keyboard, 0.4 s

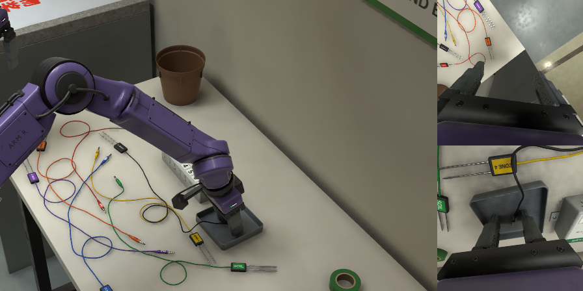R 58 1145 1098, 22 97 14, -54 0 84, 42. L -485 928 1383, 0 100 0, -95 0 31, 94. Camera 1168, 2 65 76, 100 -3 0

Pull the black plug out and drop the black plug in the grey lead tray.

R> a1 r14 s1
